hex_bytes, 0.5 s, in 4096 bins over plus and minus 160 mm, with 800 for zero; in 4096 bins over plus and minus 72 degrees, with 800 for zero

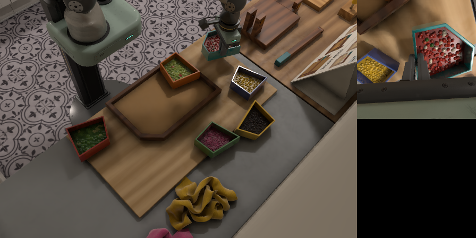R 188 894 797, 0 100 -1, -32 1 95, 4. Base. Camera 1845, 3 87 50, 100 -3 0

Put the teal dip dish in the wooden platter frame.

BF55876847FC80344EFFC800800800
